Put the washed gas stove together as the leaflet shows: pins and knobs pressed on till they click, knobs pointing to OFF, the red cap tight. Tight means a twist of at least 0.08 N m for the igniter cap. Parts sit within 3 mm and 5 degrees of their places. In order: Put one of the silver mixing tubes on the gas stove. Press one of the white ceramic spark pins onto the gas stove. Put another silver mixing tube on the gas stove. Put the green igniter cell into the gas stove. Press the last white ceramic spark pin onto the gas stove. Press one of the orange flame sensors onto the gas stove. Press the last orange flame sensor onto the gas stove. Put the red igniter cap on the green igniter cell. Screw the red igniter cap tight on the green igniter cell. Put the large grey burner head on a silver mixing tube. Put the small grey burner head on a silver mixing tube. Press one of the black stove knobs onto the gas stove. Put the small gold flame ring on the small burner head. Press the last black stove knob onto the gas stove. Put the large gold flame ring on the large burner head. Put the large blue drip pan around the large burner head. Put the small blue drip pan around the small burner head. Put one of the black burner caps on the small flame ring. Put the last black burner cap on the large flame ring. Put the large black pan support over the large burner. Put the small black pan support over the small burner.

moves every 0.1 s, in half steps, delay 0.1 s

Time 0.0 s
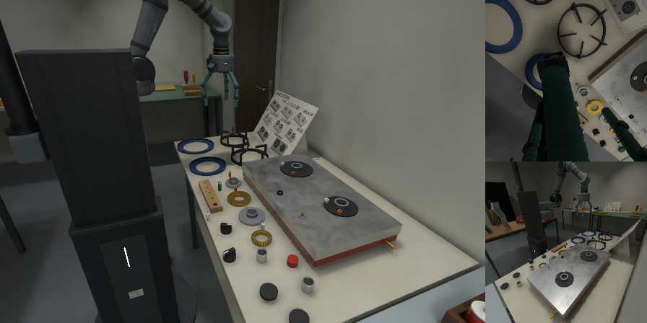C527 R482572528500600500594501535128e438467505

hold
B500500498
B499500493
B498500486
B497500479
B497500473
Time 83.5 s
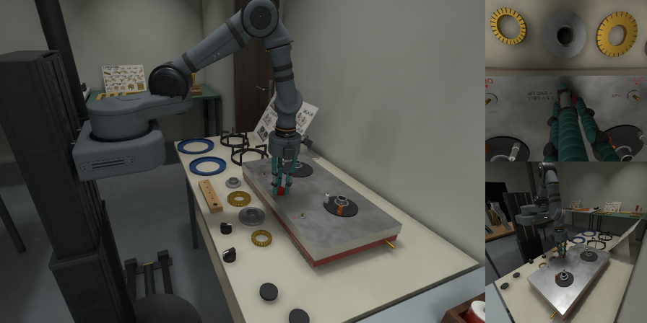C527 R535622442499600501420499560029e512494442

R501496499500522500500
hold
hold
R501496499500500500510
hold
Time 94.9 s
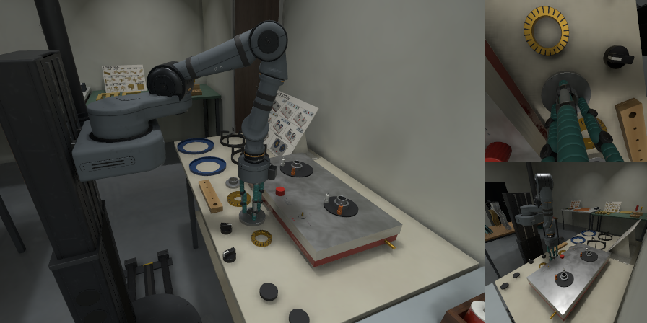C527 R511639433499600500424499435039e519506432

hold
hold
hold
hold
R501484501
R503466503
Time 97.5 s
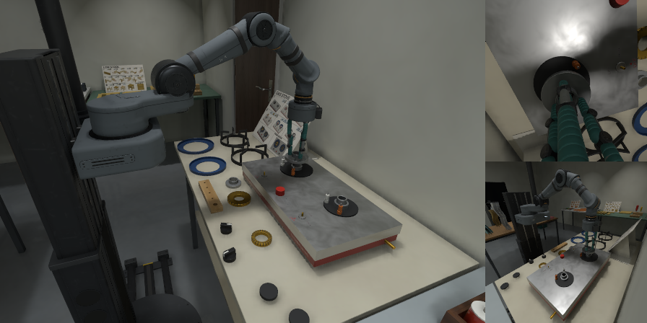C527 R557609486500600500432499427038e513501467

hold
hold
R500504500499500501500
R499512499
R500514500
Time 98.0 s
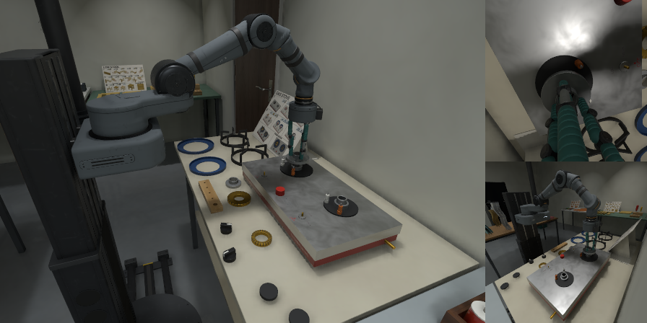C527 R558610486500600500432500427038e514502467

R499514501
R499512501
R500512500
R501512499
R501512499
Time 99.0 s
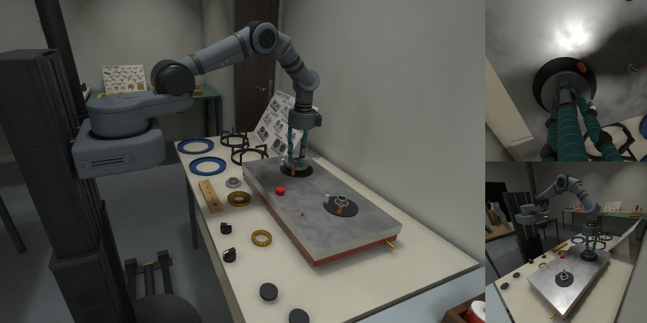C527 R558616486500600500432499427038e515506468

hold
hold
hold
hold
R500484500500500500505
R494468500
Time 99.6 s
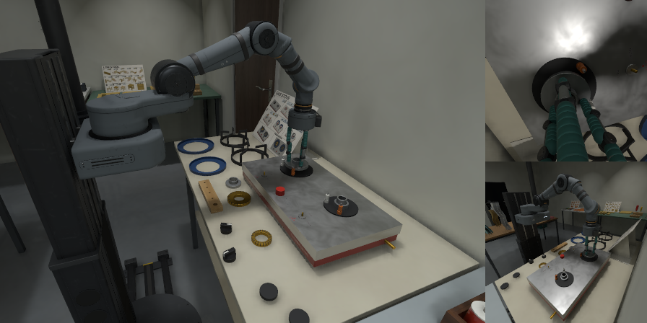C527 R557616486499600500432499427049e515505467

R469458500
R441460500
R417474502500498500500
R401492501500496500500
R395508501499494501500
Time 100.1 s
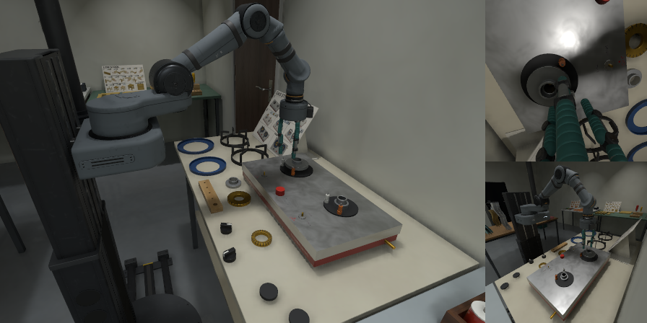C527 R544607486500600500433501426053e504490469

R395516501499494501500
R397522499499492501500
R395524501499492501500
R398526501499492501500
R400530499499490501500
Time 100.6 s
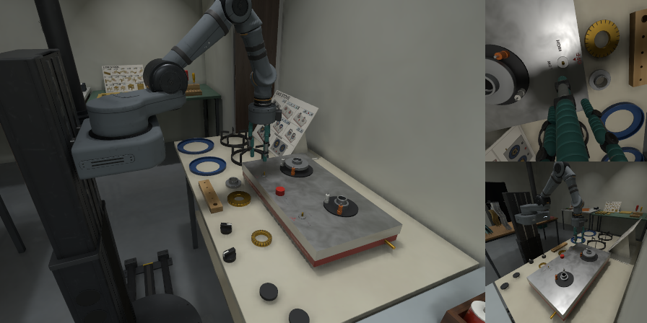C527 R516612487501600500438501422053e492484475

R405540499499490501500
R414550499499492501500e475532540
R441562500e476552530
R463568500499496501500
R484558499
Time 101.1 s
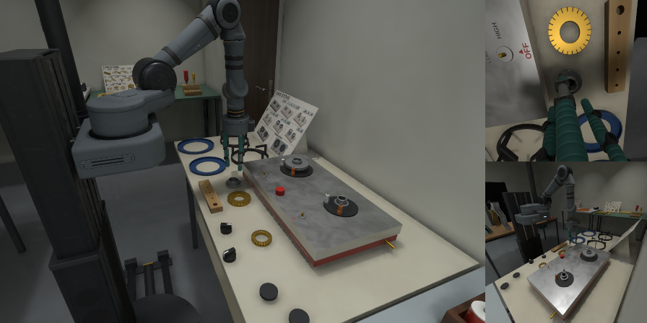C527 R494625487500600500443500418053e486495483

R497542497
R504522499
hold
R501500501
hold
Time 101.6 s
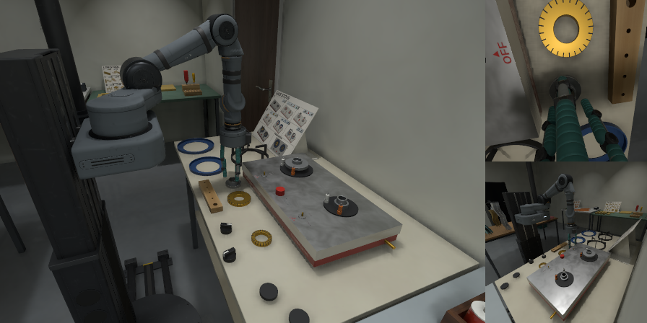C527 R493633486500600500444500417053e485501483

hold
R500510503
R501522504499502501500
R500526503
R501524501
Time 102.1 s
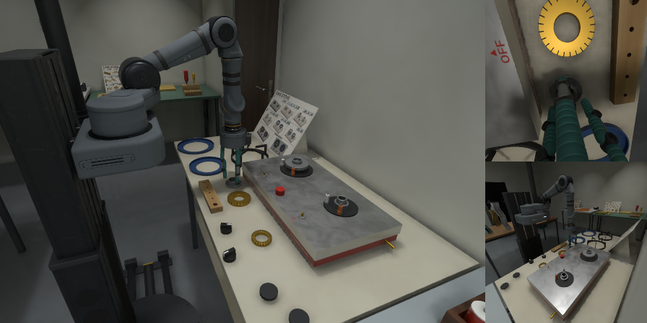C527 R493636487499600499443499418053e486504484

R499514499
R500504500
hold
hold
R500500500500500500460
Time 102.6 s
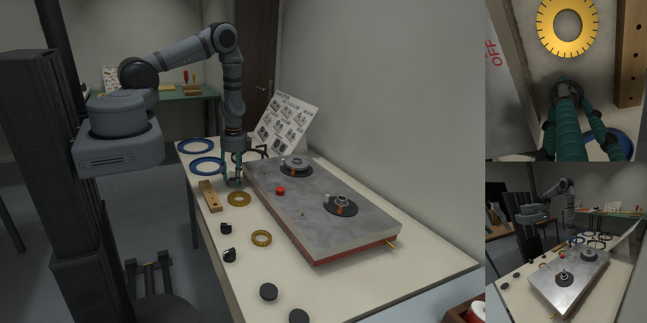C527 R494639487499600499443499418053e486506484

R500500500500500500460
R500500500500500500460
R500500500500500500460
R500500500500500500460
hold
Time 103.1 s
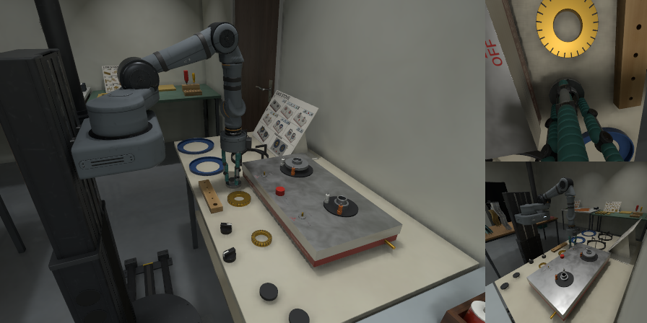C527 R493639487499600499443499418039e486506484

hold
hold
hold
hold
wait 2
R501482499
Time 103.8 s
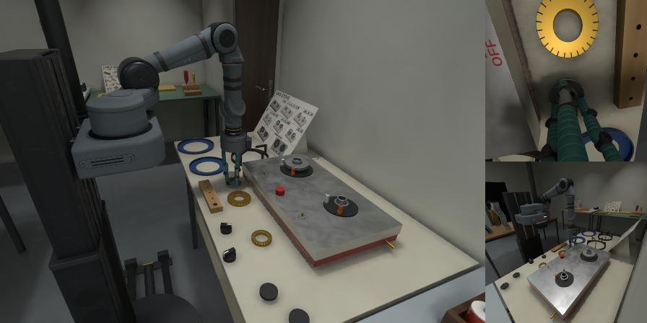C527 R493639487499600499443499418038e486506484

R503462497
R511436491
R521418484500500500500
R539414471e535414464
R553426457501500501500e538428445
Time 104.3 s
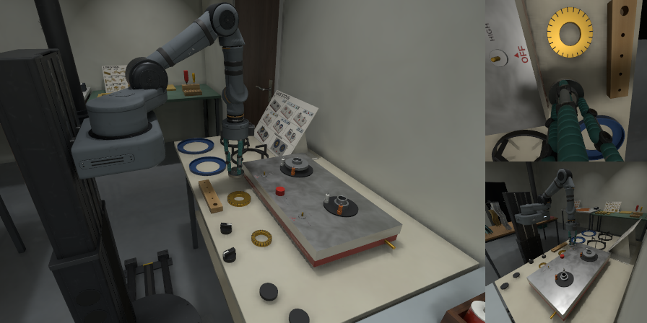C527 R498621484501600499443499418038e488489480

R572448444501498501500
R582468437
R589480436500498500500
R593482434500496500500
R591486433500496500500
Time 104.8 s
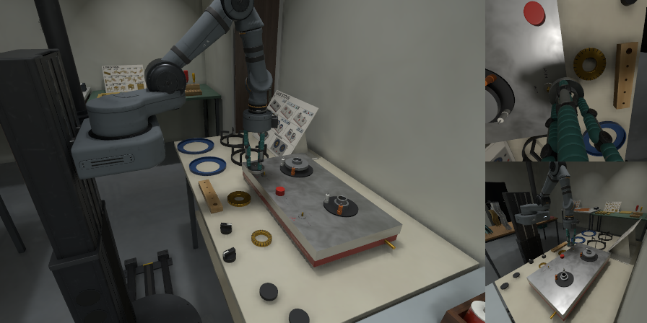C527 R520612468499600500445499416038e499483462

R593486431500496500500
R590488434500496497500
R590486437500496497500
R589486436500494497500
R590488434
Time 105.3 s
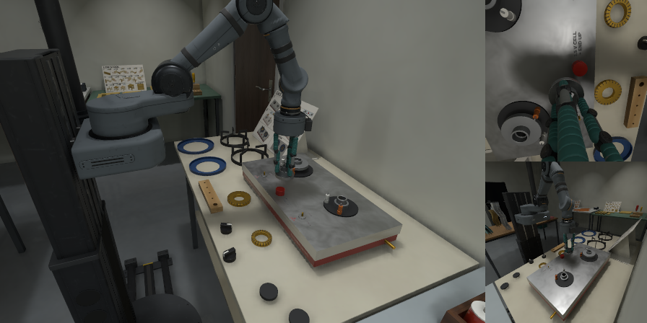C527 R542609452499600500448499414038e509485449

R590488434501496499500
R591490436500496500500
R591492436499496499500
R590494437500496497500
R586498439
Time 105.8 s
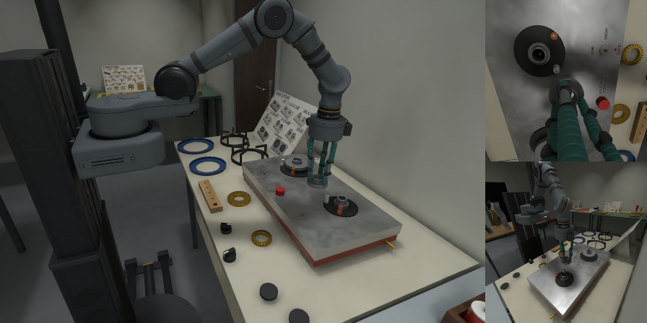C527 R569606432499600499452499412038e523496432

R577504444
R555512461
R532516479
R514512494
R504504499
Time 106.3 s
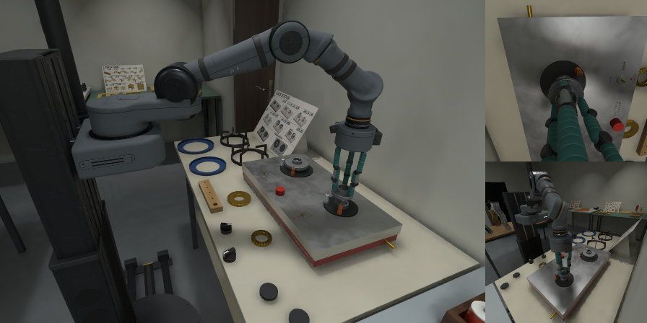C527 R581609423499600500453500412038e530507424

hold
hold
R501504499
R501510499
R500514500
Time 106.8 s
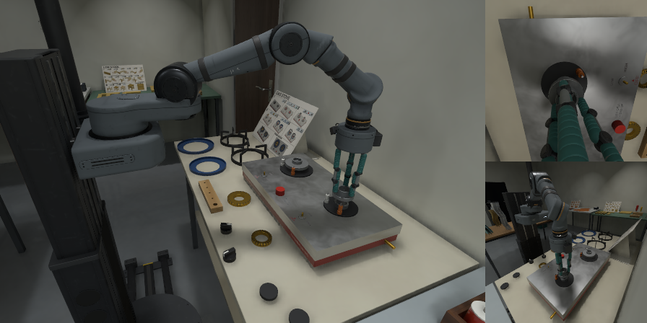C527 R581610423500600500453500412038e530508424

R500514500
R500514500
R500516500
R500522500
R500526500
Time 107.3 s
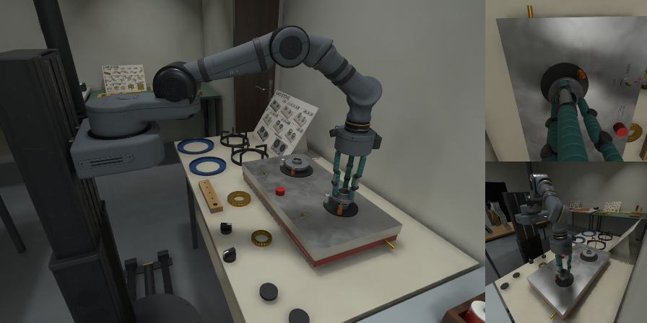C527 R581612423500600500453500412038e530509424

R500530500
R500530500
hold
hold
hold
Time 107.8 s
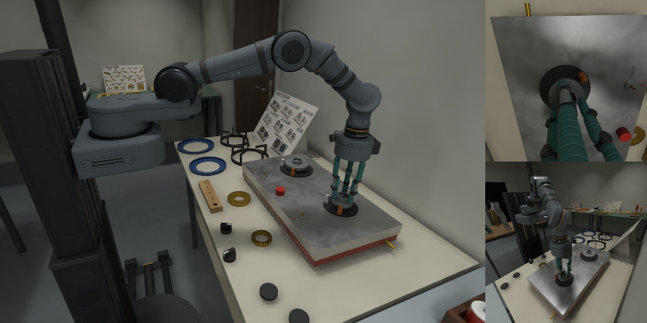C527 R582616423500600500452500412038e531511424

hold
hold
hold
hold
hold
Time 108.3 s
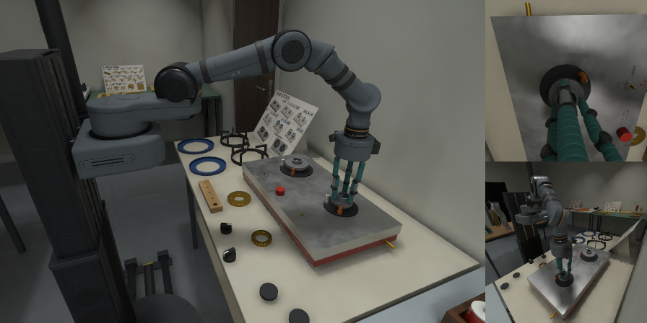C527 R581616423500600500453500412038e531511424

R500500500
hold
hold
hold
R500500500501500501510
hold
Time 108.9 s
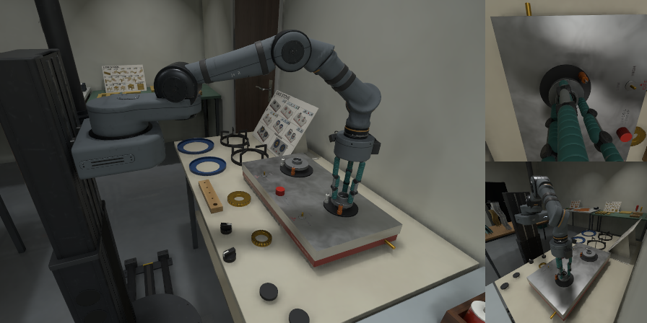C527 R581616423500600500453500412038e531511424

hold
hold
hold
hold
hold
R499484499500500500504
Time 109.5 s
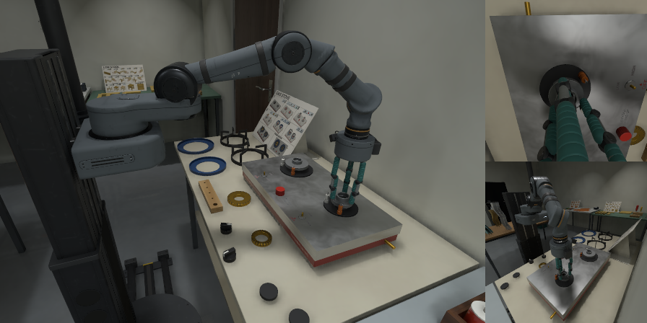C527 R581616423499600500453500412048e531512424

R494468497
R470464487
R443470478499500499500
R421482467
R408496465
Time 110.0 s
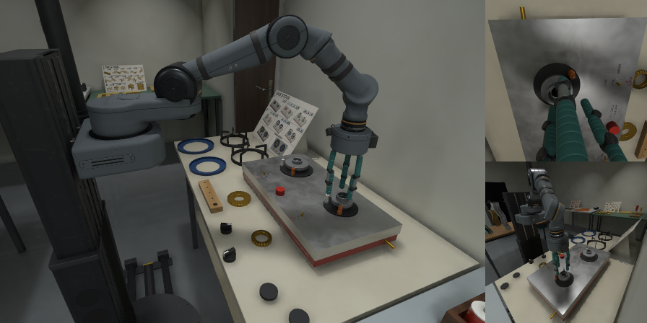C527 R573609420501600500453500412052e524497422

R405510463500502503500
R405520463
R405524463
R404526461
R406526461
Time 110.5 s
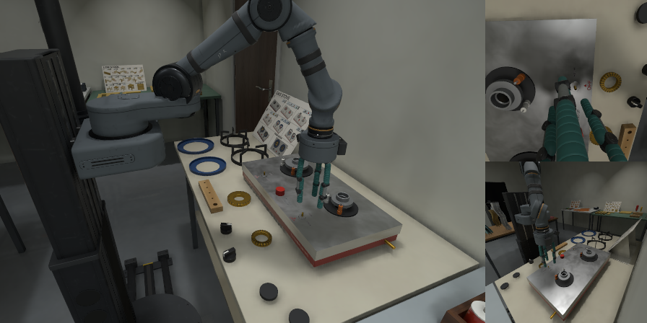C527 R548612410501600500452501412052e516488416

R408528463
R409530464
R411532465499502501500
R418528467
R428526471
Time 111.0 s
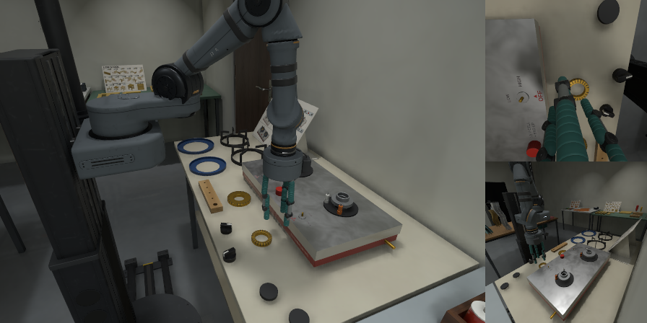C527 R526619401501600500452500413052e513488407

R432526472
R428526468
R421528467
R422528468
R429528472499500504500
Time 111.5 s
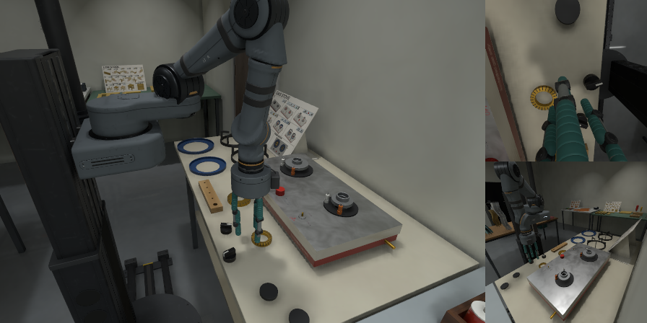C527 R503627393501600500451501413052e508496385

R448522479
R466516486
R483508492
Re444488549
Re448484556
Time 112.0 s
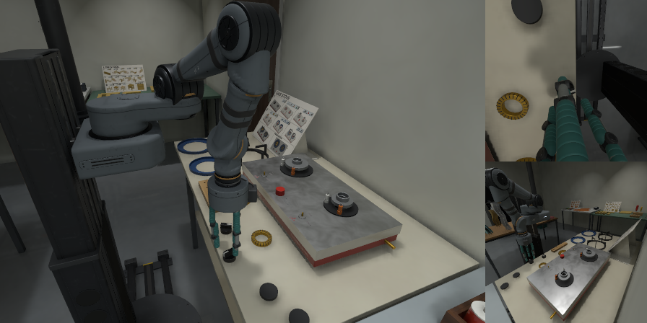C527 R493631389500600500451500413052e505501376

R501500501e368488657
Re391494631
Re416502605
Re420504601
Re420504601
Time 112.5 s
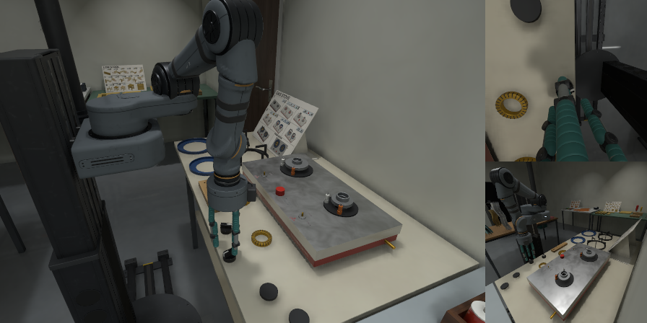C527 R493632389500600500451500413052e498499383

Re419504600
hold
hold
R500512500
R501524501e501524499
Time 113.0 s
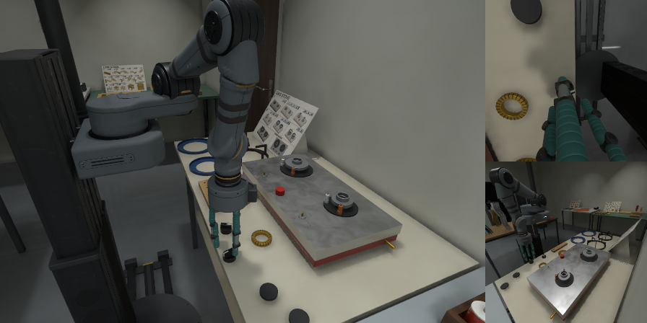C527 R493632389499600500451500413052e499500383

R500534503501502499500
R499536501
R500532500
R501524499
R500514500
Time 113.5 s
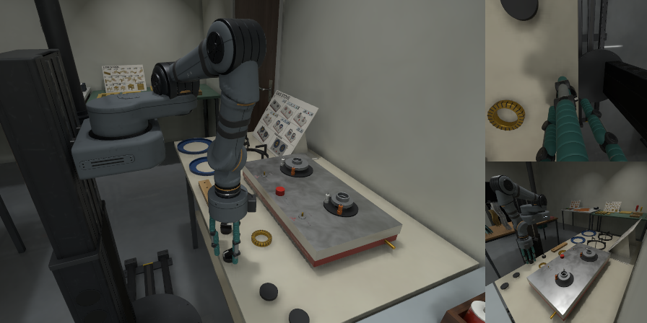C527 R493640389500600501451501413052e500509381

R500506500
hold
hold
R500500500500500500460e496498510
R500500500500500500460e494498509
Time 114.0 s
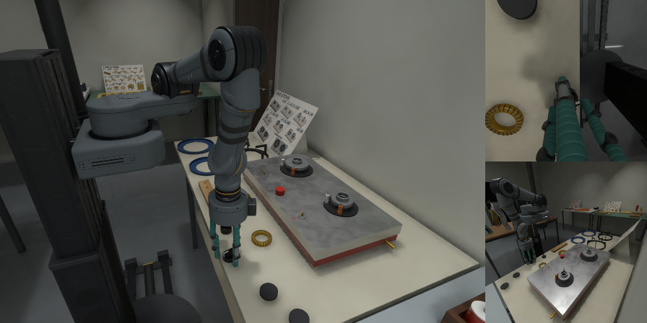C527 R493642389500600501451500413052e500510381

R500500500500500500460
R499498501500500500460
R500498500500500500460
hold
hold
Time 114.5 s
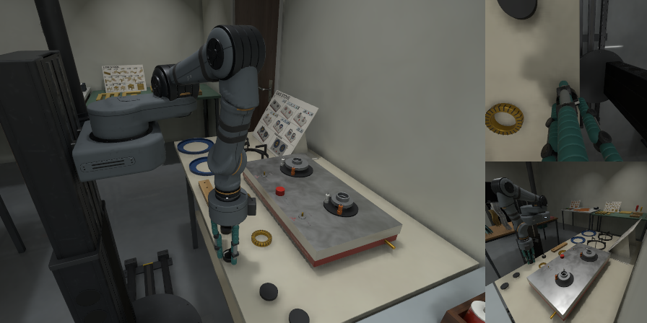C527 R493642389500600500451500413036e499509382

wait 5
R499500501
hold
hold
hold
R503484500
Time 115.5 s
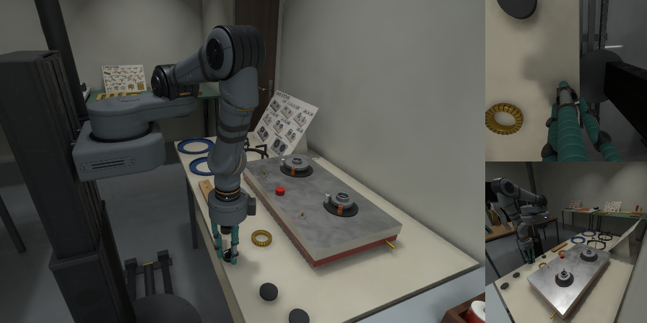C527 R493642389500600500451500413036e499509382

R509468503
R530456513
R554450525
R572452532500504500500
R584454535500508500500e534456570
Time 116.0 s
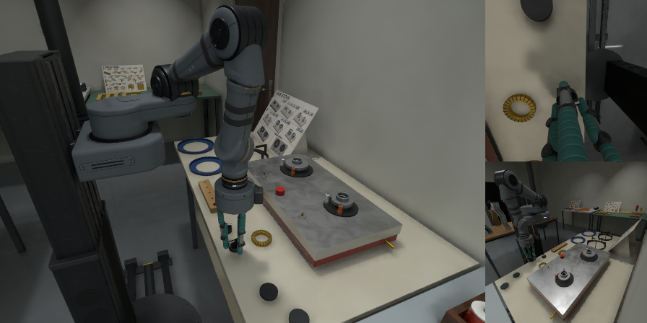C527 R501631392500600500450500413036e503497394

R588456536500512500500
R589456535500514497500
R585458533499516499500
R592454537499516499500
R589460540501516499500
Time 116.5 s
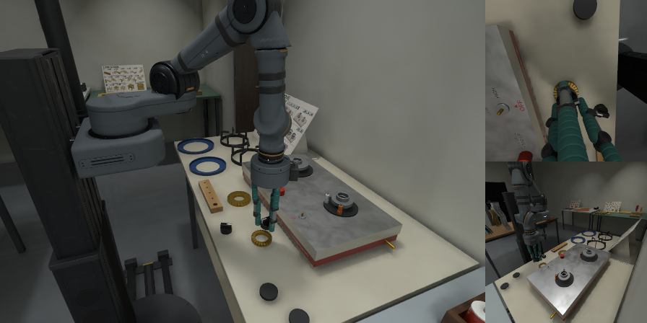C527 R525619401500600499440499420036e509489412

R588466539501514499500
R584482535501512499500
R572500529501508499500
R545518519501504499500
R520526508
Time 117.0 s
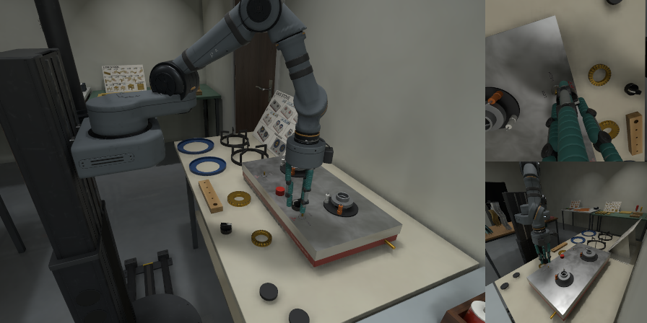C527 R546615410499600499431499427036e516492420

R504520501
hold
hold
hold
hold
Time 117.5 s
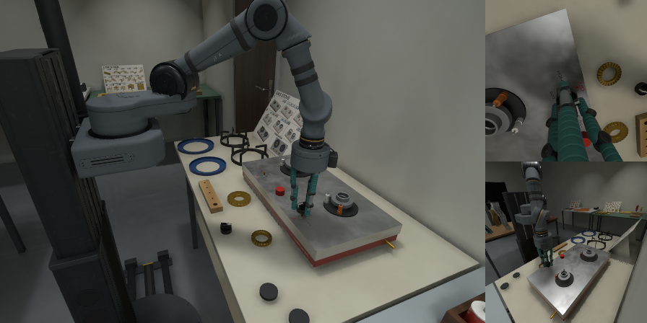C527 R547618411500600500431500427036e517494420

R501502499500502500500
R501506499500506500500
R500510500500508500500
R500510500
R500510500
R500512500
